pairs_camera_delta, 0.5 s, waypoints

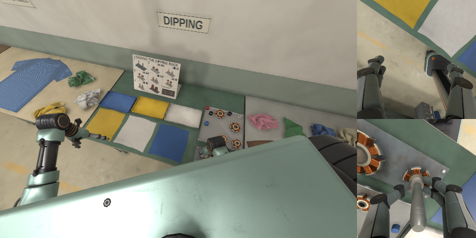R 185 234 795, -1 48 88, -97 21 -12, 24, tips 0 -21 145, 12 20 146, -12 19 146. L -478 126 662, 0 49 87, 97 -20 11, 126, tips 0 75 145, 12 -74 147, -12 -74 147. Base. Camera 873, 0 -48 -88

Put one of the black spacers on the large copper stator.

R: position x=+0 y=-17 z=-31 grip=+18 thumb thumb_x=+0 thumb_y=-9 thumb_z=+0 index index_x=+0 index_y=+9 index_z=+0 middle middle_x=+0 middle_y=+10 middle_z=+0 | L: rotation rx=+0.0 ry=+0.0 rz=+0.0 | base forward=+0 left=+1 turn_left=+0.0
